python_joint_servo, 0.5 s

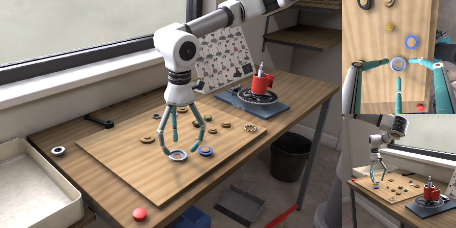R joints 58 57 -84 106 -113 76 108, 408 -221 52, 0 0 -100, -55 83 0, 67, tips 0 -40 199, 35 19 199, -35 20 200. Torso joints 501. Base. Camera 168 462 532, 32 -83 -46, -93 -36 0
arm.servo_j([1.010, 0.987, -1.460, 1.852, -1.975, 1.319, 1.886])
arm.gripper.move(0.067)
arm.move_thumb(0.000, -0.040, 0.199)
arm.move_index(0.035, 0.019, 0.199)
arm.move_middle(-0.035, 0.020, 0.200)
torso.move(0.501)
base.move(0.000, 0.000, 0.000)

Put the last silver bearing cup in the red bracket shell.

arm.servo_j([0.987, 0.963, -1.495, 1.797, -2.000, 1.263, 1.876])
arm.gripper.move(0.068)
arm.move_middle(-0.036, 0.020, 0.200)
